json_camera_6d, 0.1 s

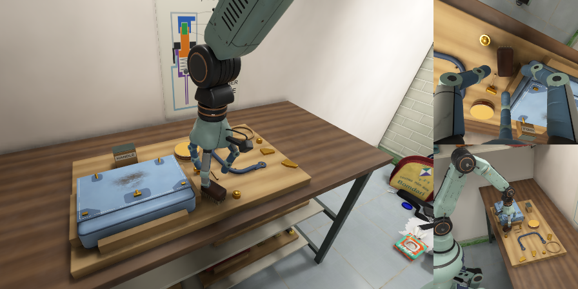R -16 65 543, -4 83 55, -94 15 -30, 57, tips 0 -37 146, 32 19 147, -31 18 146. Base. Camera 462, 4 -83 -56
{"arm": {"position": [-0.016, 0.065, 0.543], "rotation": [0.333, 0.530, -0.780, -0.942, 0.148, -0.302], "gripper": 0.057, "thumb": [0.000, -0.037, 0.146], "index": [0.032, 0.019, 0.147], "middle": [-0.031, 0.018, 0.146]}, "base": [0.000, 0.000, 0.000]}

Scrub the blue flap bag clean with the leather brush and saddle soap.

{"arm": {"position": [-0.016, 0.067, 0.544], "rotation": [0.334, 0.530, -0.780, -0.942, 0.148, -0.302], "gripper": 0.058, "thumb": [0.000, -0.037, 0.146], "index": [0.032, 0.019, 0.146], "middle": [-0.032, 0.018, 0.146]}, "base": [0.000, 0.000, 0.000]}
